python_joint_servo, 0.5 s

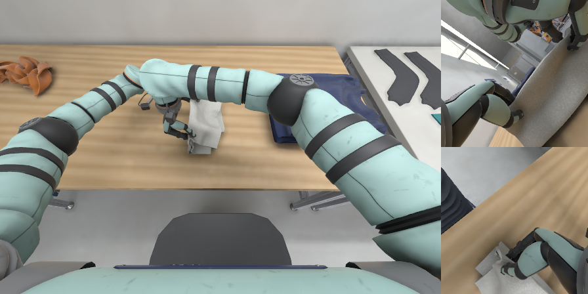R joints 93 4 -73 64 120 -109 26, 421 105 867, -11 -62 -77, -1 78 -63, 6, tips 12 20 105, 18 38 104, 4 39 105. L joints 64 42 -56 56 -52 78 56, 578 97 867, 3 -64 -77, 10 77 -63, 6, tips 13 -35 102, 17 -53 105, 4 -53 105. Torso joints 210. Base. Head 0 53. Camera 152 2 1312, 46 0 -89, 0 -100 0
right.servo_j([1.625, 0.069, -1.281, 1.119, 2.096, -1.901, 0.461])
right.gripper.move(0.006)
right.move_thumb(0.012, 0.020, 0.105)
right.move_index(0.018, 0.038, 0.104)
right.move_middle(0.004, 0.039, 0.105)
left.servo_j([1.117, 0.727, -0.973, 0.975, -0.916, 1.369, 0.970])
left.gripper.move(0.006)
left.move_thumb(0.013, -0.035, 0.102)
left.move_index(0.017, -0.053, 0.105)
left.move_middle(0.004, -0.053, 0.105)
torso.move(0.210)
base.move(0.000, 0.000, 0.000)
head.move(0.000, 0.920)

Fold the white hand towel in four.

right.servo_j([1.675, -0.152, -1.349, 0.766, 2.100, -1.848, 0.310])
right.gripper.move(0.000)
right.move_thumb(0.015, 0.047, 0.097)
right.move_index(0.015, 0.025, 0.098)
right.move_middle(0.004, 0.031, 0.101)
left.servo_j([1.093, 0.696, -0.978, 0.784, -0.915, 1.561, 0.759])
left.gripper.move(0.001)
left.move_thumb(0.015, -0.049, 0.096)
left.move_index(0.017, -0.039, 0.100)
left.move_middle(0.004, -0.048, 0.103)
